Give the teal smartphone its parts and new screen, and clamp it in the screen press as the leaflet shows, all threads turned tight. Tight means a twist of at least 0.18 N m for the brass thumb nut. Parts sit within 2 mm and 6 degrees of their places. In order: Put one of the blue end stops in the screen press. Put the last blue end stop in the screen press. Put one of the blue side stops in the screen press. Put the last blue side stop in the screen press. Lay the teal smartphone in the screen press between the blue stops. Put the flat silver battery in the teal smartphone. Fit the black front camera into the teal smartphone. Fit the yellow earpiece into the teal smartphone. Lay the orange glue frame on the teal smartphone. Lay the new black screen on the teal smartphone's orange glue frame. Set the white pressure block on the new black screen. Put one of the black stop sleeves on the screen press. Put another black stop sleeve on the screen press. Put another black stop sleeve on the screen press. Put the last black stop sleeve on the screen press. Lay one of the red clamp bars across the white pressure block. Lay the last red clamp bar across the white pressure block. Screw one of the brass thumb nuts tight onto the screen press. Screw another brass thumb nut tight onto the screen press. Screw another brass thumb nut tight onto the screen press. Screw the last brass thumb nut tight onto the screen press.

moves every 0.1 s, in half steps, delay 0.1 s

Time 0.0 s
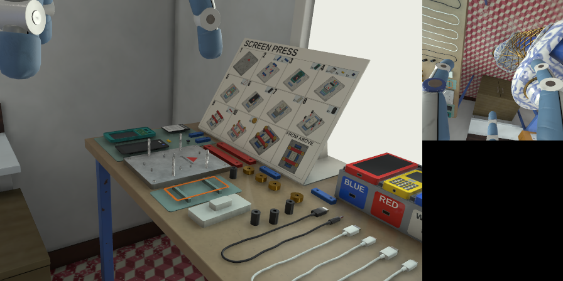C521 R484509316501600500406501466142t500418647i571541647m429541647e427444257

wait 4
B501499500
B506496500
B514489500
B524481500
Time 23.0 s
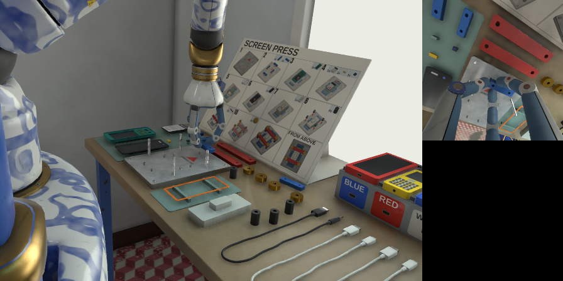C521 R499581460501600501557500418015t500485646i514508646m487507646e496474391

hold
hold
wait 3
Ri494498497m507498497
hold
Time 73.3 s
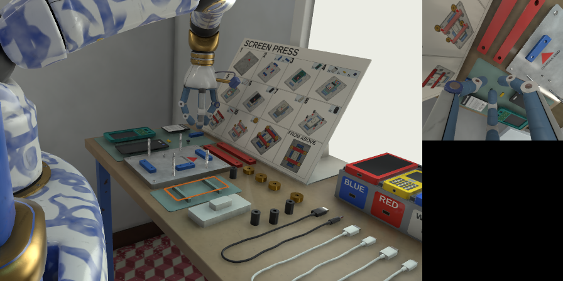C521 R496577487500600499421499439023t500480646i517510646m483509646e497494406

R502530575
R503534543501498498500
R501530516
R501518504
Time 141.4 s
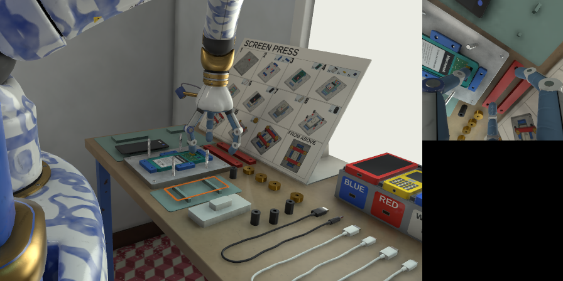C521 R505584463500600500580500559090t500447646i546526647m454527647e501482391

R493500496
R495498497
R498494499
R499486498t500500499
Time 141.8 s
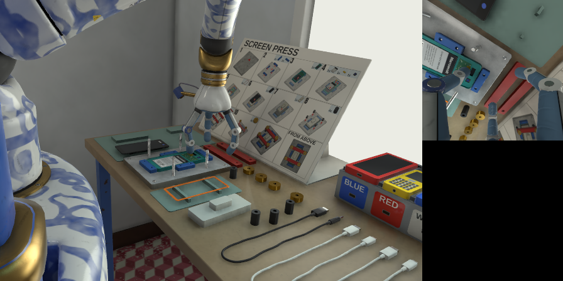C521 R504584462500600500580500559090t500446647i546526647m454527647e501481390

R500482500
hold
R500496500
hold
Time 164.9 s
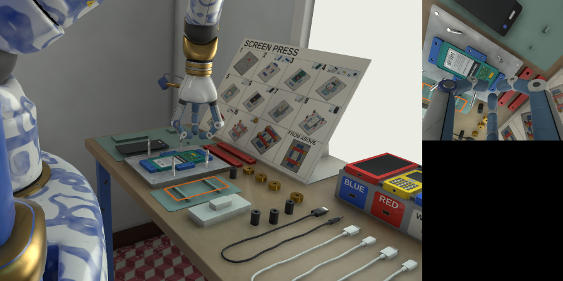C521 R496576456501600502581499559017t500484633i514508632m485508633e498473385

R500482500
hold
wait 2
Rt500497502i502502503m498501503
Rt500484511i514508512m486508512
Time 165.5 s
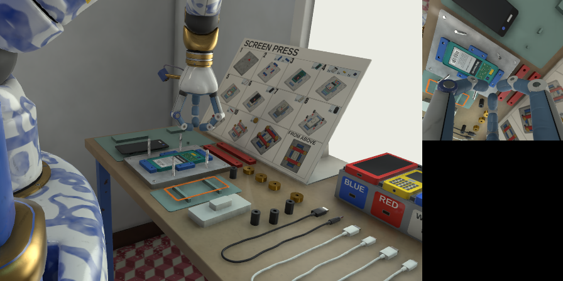C521 R496573456500600501580499559017t500484633i514508632m486508632e497470383

Rt500463516i535520517m465520517
Rt500448512i544525512m456525512
Rt500456503i539523503m461522503
Rt500471497i526515497m474515497
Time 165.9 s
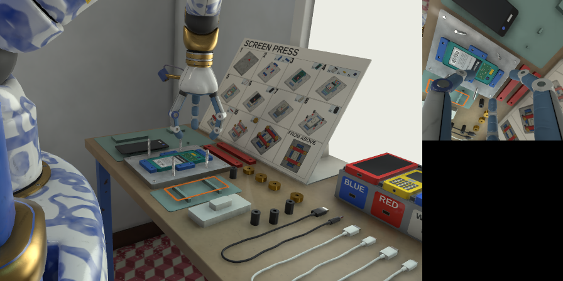C521 R496573456500600501581499559089t500447650i545526650m455526650e497470383

hold
Ri505503498
hold
Rt500510499i496498499m504498499
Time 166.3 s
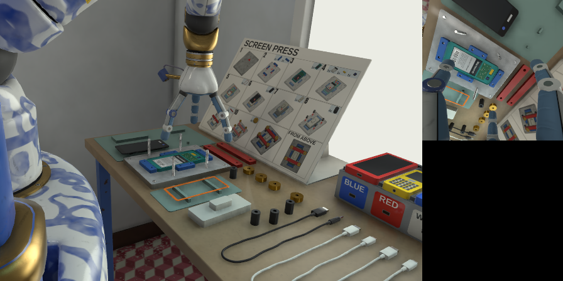C521 R496573456500600501581499559142t500419647i570541647m430541647e497470383

R500500500498500501500t500513500i491495500m509495500
R498502499t500511499i491495499m509495499
R497506497496500499500t500508500i491495500m509495500
R497508497494500500500t500505500i491495500m509494500
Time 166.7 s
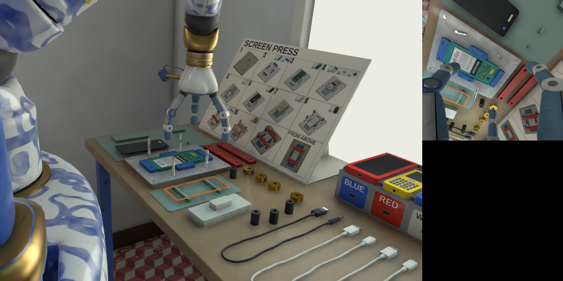C521 R496573456500600500581500559126t500431647i562536647m438536647e497471384

R495510497494500500500t500505500i490494500m510494500
R494510495493502498500t500505500i491494500m510494500
R493512492491502499500t500506500i491495500m510495500
R492514494491500499500t500507500i490494500m510494500
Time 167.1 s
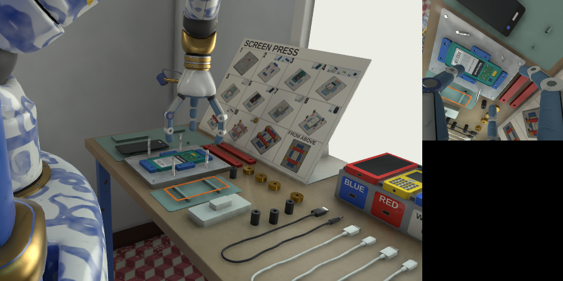C521 R495575455501600496581502559104t500438647i551529647m449529647e497472386

R492514494491500499500t500508500i490495500m509495500
R492512494492500500500t500508500i496498500m504498500
R494510494492500500500t500508500i496498500m504498500
R496510495492502500500t500508500
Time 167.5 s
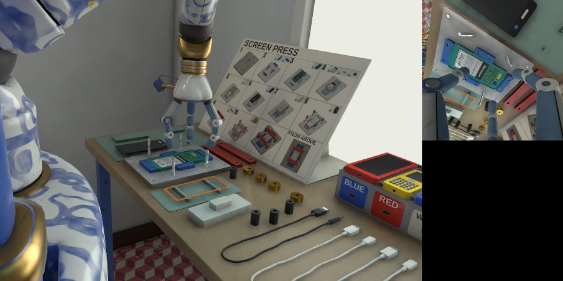C521 R493578453501599489581505558082t500447647i541524647m459524647e496474390

R494508495494502500500t500501500i494496499m506496499
R495508497496500499500t500507499i486492497m514492497
R497506497496500499500t500502500i498499500m501499500
Rt500502500i504503501m495503501
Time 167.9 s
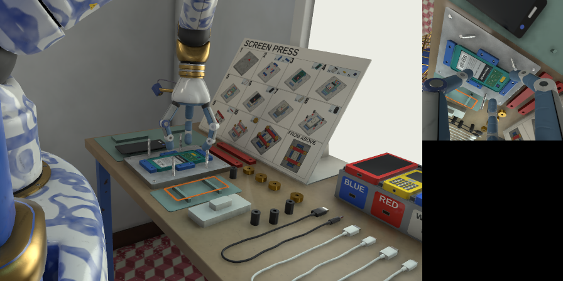C521 R492580452501599484581508557067t500453647i534520646m466520646e496475392

R498502499
hold
Ri502501500
hold
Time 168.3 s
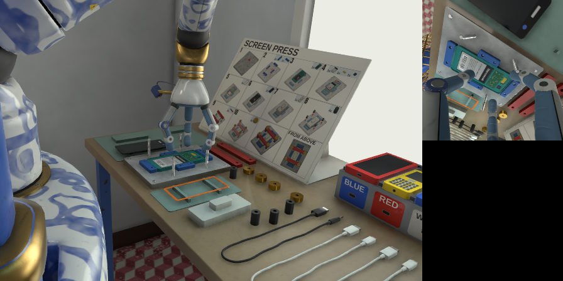C521 R492581452501599483582509557073t500455647i538522647m462522647e496476393

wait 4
R500508500
R500516500
R501516498
R501510498
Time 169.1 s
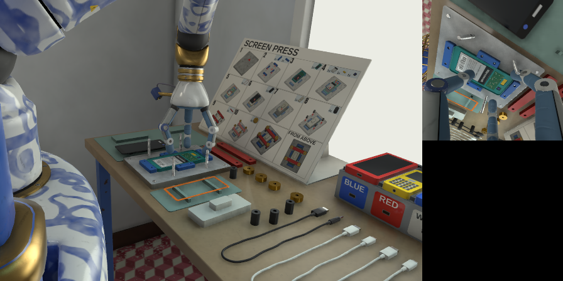C521 R492582452501599483582509557073t500455647i538522647m462522647e496477393

R501504498
R501502498
R501500498
R501498498
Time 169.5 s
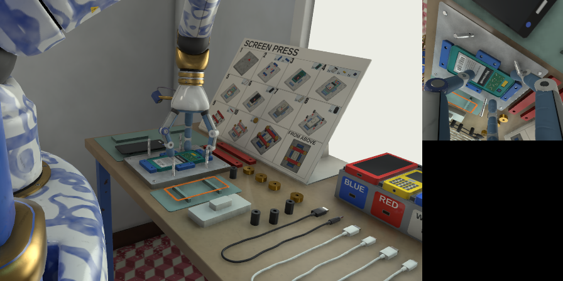C521 R492584451501599483582509557073t500455647i538522647m462522647e497477393

R500494500
R499490502
R499482502
R501478502
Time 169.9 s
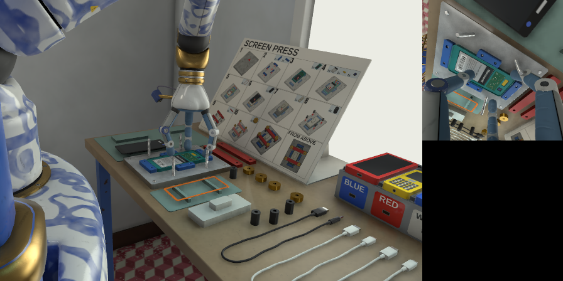C521 R492583451501599483582509557073t500455647i538522647m462522647e496477393

R500484500498500499500
hold
R500500500500500500500
hold
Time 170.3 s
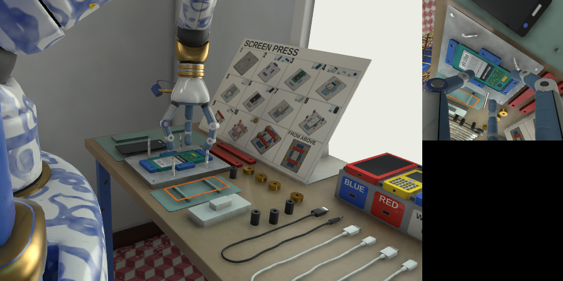C521 R492580451502598482582509557073t500455647i538522647m461522647e496475393

hold
hold
hold
hold
R498508501
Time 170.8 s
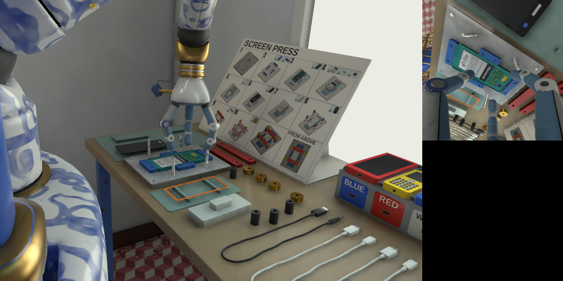C521 R492580451502598483582508557073t500455647i538522647m461522647e496475392

R499514502
R499518502
R500516500
R499510498
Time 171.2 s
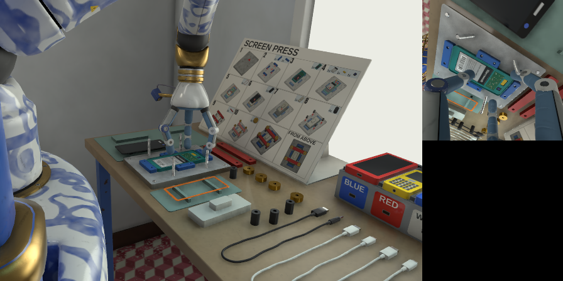C521 R492583451502598483582509557073t500455647i538522647m461522647e496477393

R501504498
hold
R501500498
R501500498
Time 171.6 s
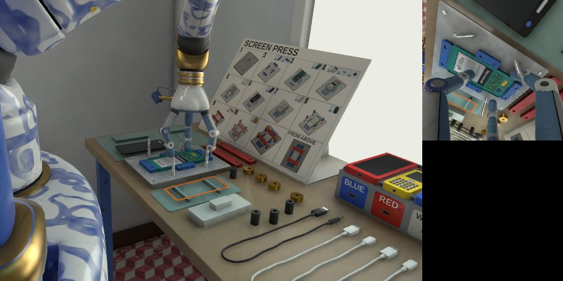C521 R492584451502598483582509557073t500455647i538522647m461522647e496477394

hold
hold
R500500500
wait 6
R501500498
hold
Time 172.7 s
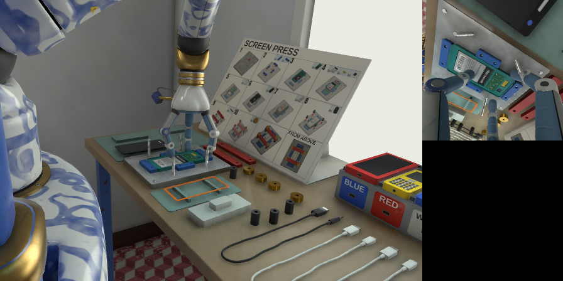C521 R492584451502598483582508557073t500455647i538522647m461522647e497477393

hold
hold
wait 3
R497492503
R495486504
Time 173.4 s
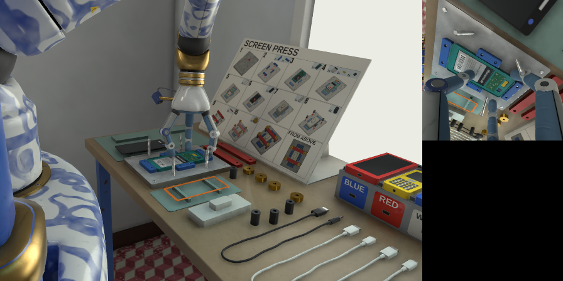C521 R493584450502598483582508557073t500455647i538523647m461522647e497477393

R497478503
R498476501
R500484500
hold
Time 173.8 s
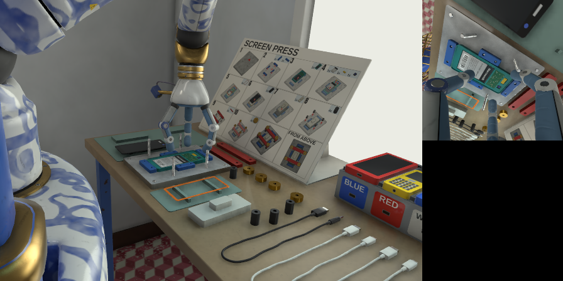C521 R492580451502599483582508557073t500455647i538523647m461522647e496475392

hold
hold
R499482498
R500464492
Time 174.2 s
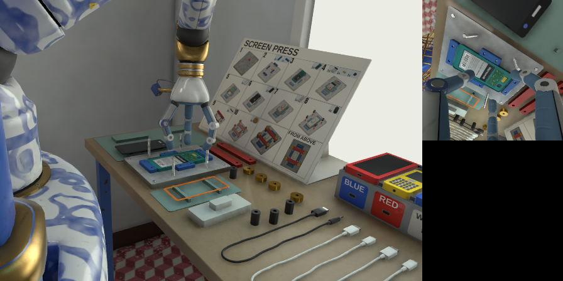C521 R492579451502598483582508557073t500455647i538523647m461522647e496475392

R503462468502500501500e491462463
R505472440504500505500
R506492417507500508500
R507512400509500510500
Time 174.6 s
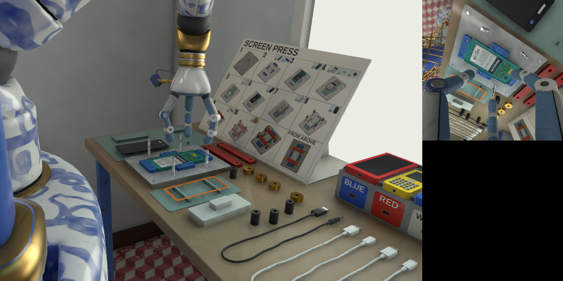C521 R492573444501599485581508557073t500455647i538523647m461522647e494468384

R507522393510502512500
R506524396508502512500
R505532413507500510500
R505536436
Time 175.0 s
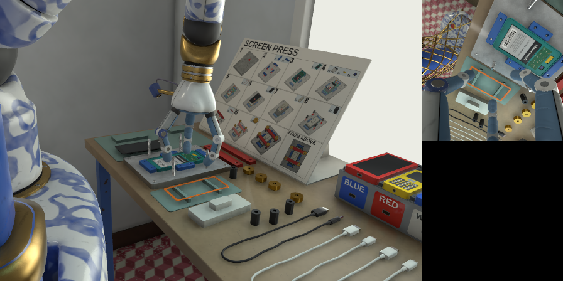C521 R493576422493599492581511557073t500455647i538523647m461522647e496463364

R503536463501500504500
R500530487
R499516498
hold
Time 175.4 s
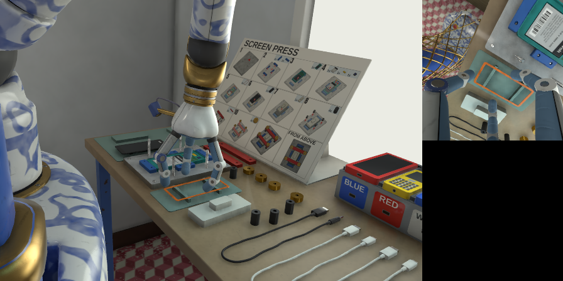C521 R493584413489599494581512558073t500455647i538523647m461522647e498465358

R500500500
hold
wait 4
R500506500
R501514498499500498500
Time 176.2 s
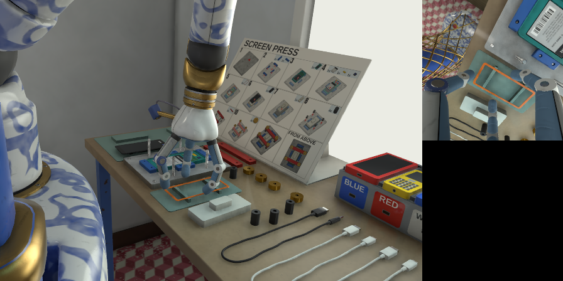C521 R494584413489599494581512558073t500455647i538523647m461522647e498465358

R501516498
R500514500
R500508500
hold
